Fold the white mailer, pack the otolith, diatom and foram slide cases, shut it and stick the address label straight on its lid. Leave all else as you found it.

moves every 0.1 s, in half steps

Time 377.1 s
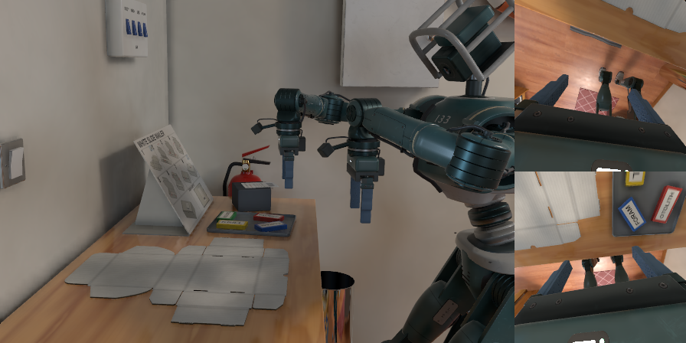C512 R522581617500600501500499600110e556537682 L557582543501600499500501600110e591541478

hold
R500494500 L500494500
R500480500e500482500 L500480500e500482500
R500464500e500464500 L500464500e500464500
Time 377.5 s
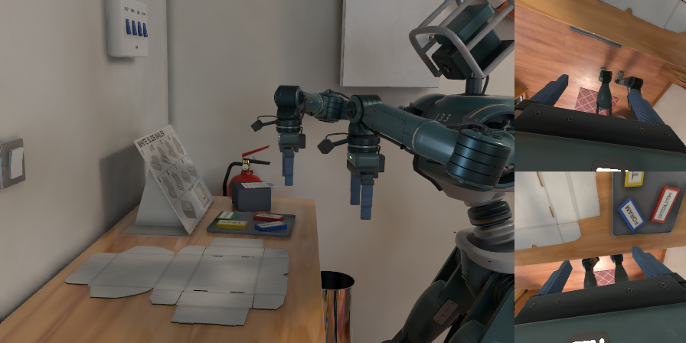C512 R521578617500600501500499600110e556535682 L557579543501600499500501600110e591539478

R500454500e500454500 L500454500e500454500
R500456500e500456500 L500456500e500456500
R500464500e500460500 L500464500e500460500
R500482500e500476500 L500480500e501476497
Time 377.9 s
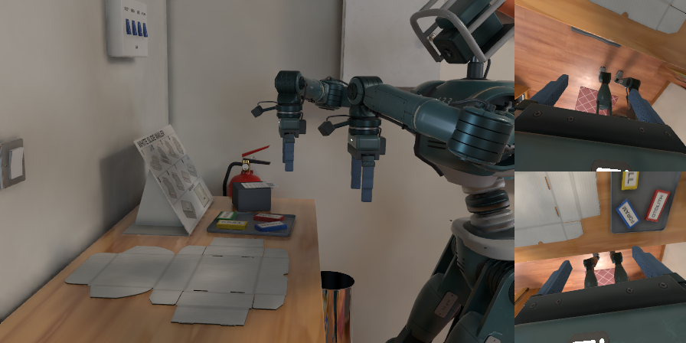C512 R522569617500600501500499600110e556526682 L557571543501600499500501600110e591530478

hold
hold
hold
hold
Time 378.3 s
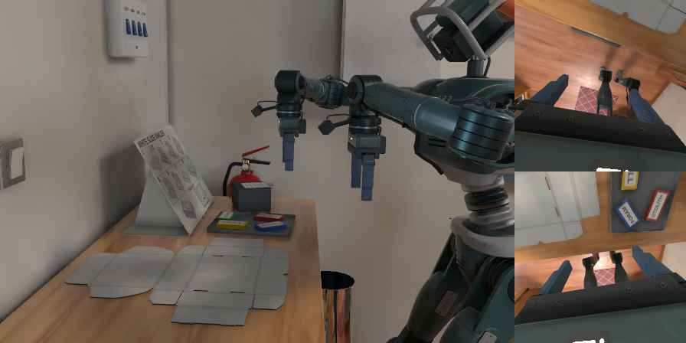C512 R522570617500600501500499600110e556525682 L557571543501600499500501600110e591529478

R500498500
B501502500
B503506499
B506511498
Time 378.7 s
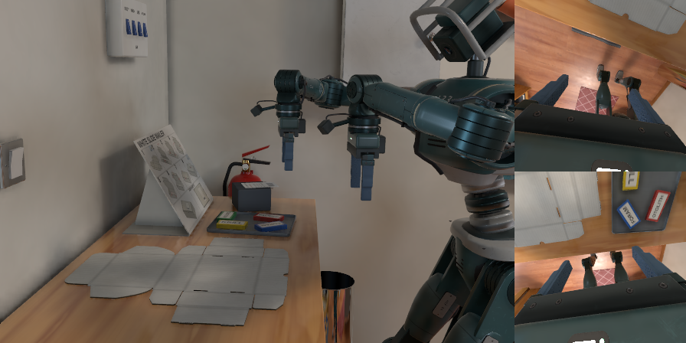C512 R521569616500600500500500600110e556525681 L556570542501600499500501600110e590529477

B510517497
B513522497
B515526497
B517529496
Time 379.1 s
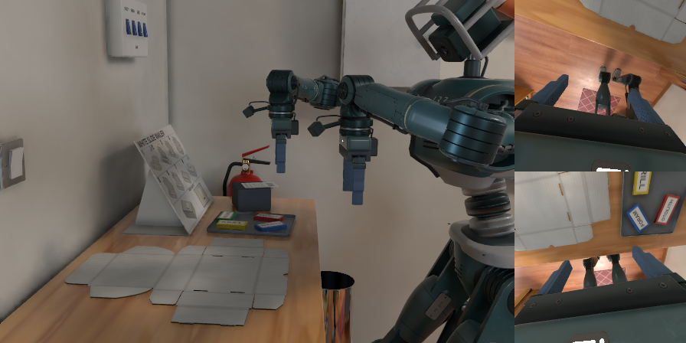C512 R515569607500600501501499600110e552525673 L549570533501600499501501600110e584529469

B519532495
B520535495
B521537495
B521537494
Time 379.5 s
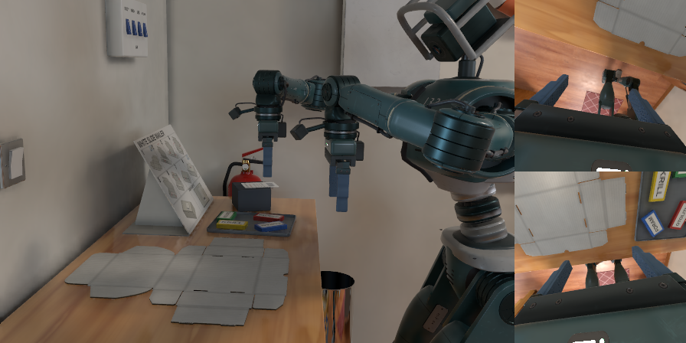C512 R506569594500600501503499600110e544525660 L540570519501600499503501600110e573529455

B521536494
B521535495
B520534495
B518532495
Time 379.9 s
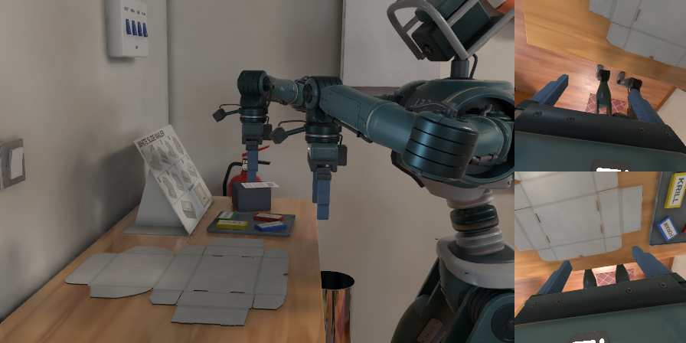C512 R497569581500600501504499600110e536525646 L529570506501600499504501600110e562529441

B516528496
B514524497
L501500502 B511519497
B508514498
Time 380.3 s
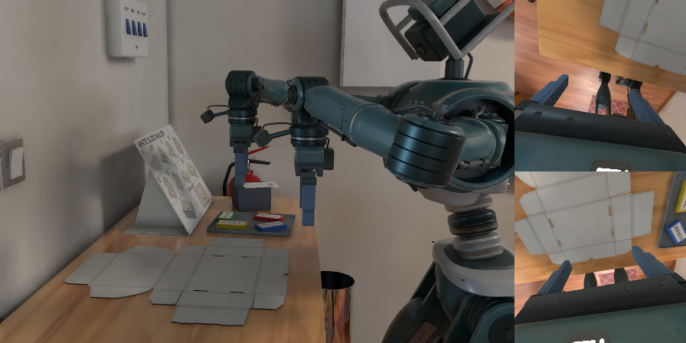C512 R492569573500600501505499600110e530525637 L523571498501600500505500600110e554529431

B505509499
hold
hold
hold
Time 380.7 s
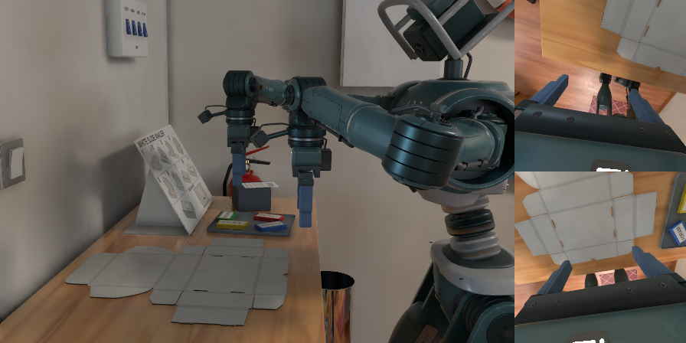C512 R491569572500600501506499600110e529525634 L522571496501600499505500600110e553529429

R480518523498500501460 L462512512502500499460
R459536543496502501460 L420528524504502501460
R444552560494502500460 L394538535504502499460
R438556569494502500460 L384540538504502501460
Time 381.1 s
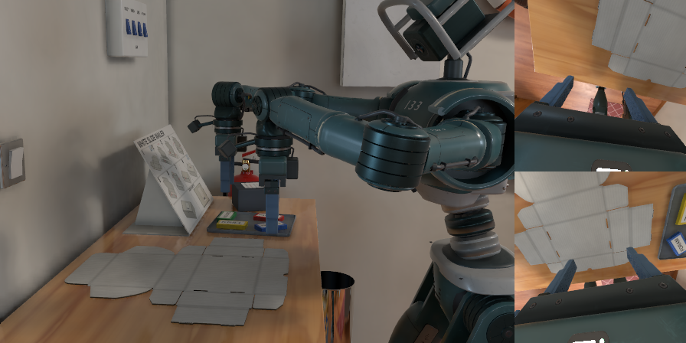C512 R484576580500600498506502600092e530529639 L508575500501600502506498600092e545531435

R437556571494502500460 L382542539504502501460
R438556569494502502460 L380542537505502503460e440512568
R443552563494502502468 L380542537505502503468e443508571
R449546557494502502500 L380540537505502503500
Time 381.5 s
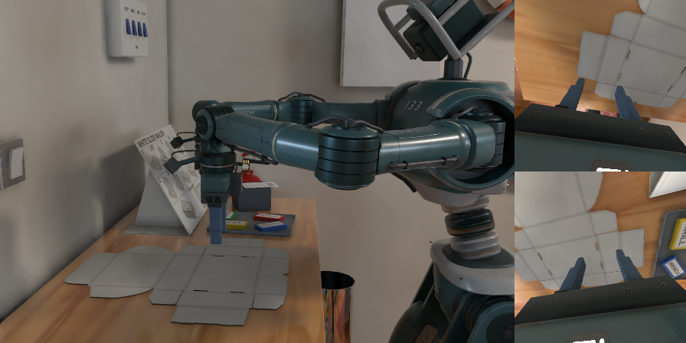C512 R469589596500600493508507599052e531535641 L480586509501600505508495600052e532534449

R458536545 L386540537505502503500
R469526533498502501500 L395538534
R485514518 L414530526503500501500
L437520519503500501500
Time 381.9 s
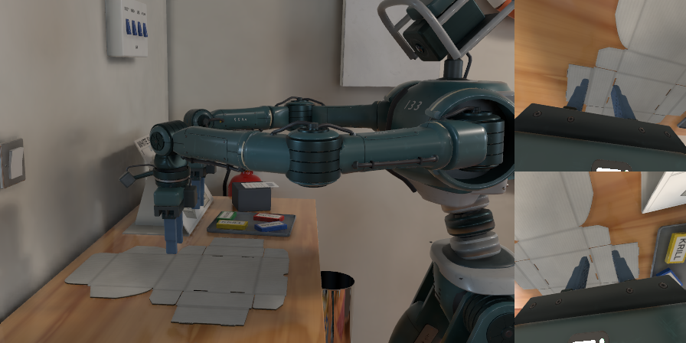C512 R464594602500600491509509599042e531538640 L461592515502600508508492599042e522537468

L466510511
L489504504
R500498500 L498500501501500502500
hold
